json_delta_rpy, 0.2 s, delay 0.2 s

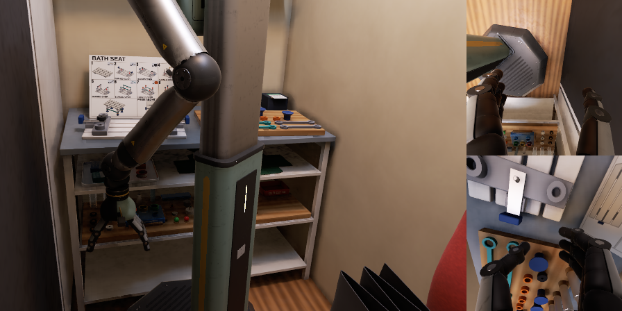R 390 -451 923, 0 -1 -100, 90 -43 0, 48, tips 0 -33 145, 23 32 146, 0 32 147, -23 32 146. L 75 250 671, 0 2 -100, 66 75 2, 126, tips 0 76 145, 23 -74 147, 0 -74 147, -23 -74 147. Base. Camera -645 889 1301, 47 -81 -35, -85 -52 6

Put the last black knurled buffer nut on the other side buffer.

{"right": {"position": {"x": -30.1, "y": -47.1, "z": -3.0}, "rotation": {"roll": -0.4, "pitch": -0.2, "yaw": -7.5}}}
